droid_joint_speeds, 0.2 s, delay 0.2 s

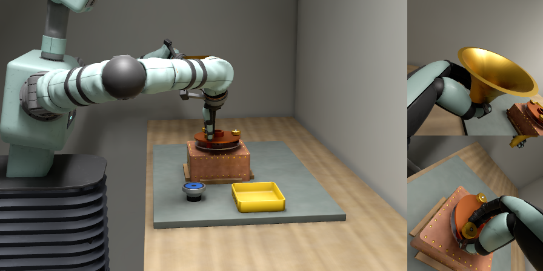R joints 100 76 -83 104 -71 66 118, 494 -167 982, -1 -2 -100, 11 99 -2, 30, tips 12 18 104, 20 61 105, 6 61 105. L joints 17 74 14 106 140 -58 51, 498 303 1079, 0 -95 -31, -100 0 0, 28, tips 13 -18 105, 20 -59 106, 5 -59 105. Torso joints 187. Base. Camera 349 -1661 1363, 8 97 -25, 100 -9 -1

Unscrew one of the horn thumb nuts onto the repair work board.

[0.02, 0.03, -0.02, 0.07, -0.10, -0.06, 0.26, 0.75, 0.000, 0.007, 0.000, 0.000, -0.013, 0.000, 0.000, -0.010, -0.001, -0.01, 0.00, 0.00, 0.01, 0.00, 0.01, 0.00, 0.83, 0.000, 0.000, 0.000, 0.000, 0.000, 0.000, 0.000, 0.000, 0.000, 0.001, 0.000, 0.000, 0.00]
